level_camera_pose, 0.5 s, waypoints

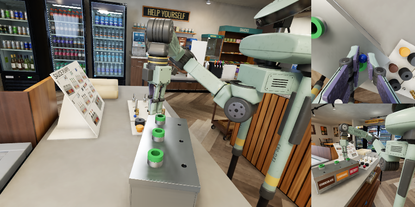R 11 213 554, 0 100 0, -62 0 79, 13. Base. Camera 397, 3 34 94, 100 -8 0
R503553388500600500438500579013 B500500500

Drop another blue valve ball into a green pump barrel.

R507553364500600500453500589009
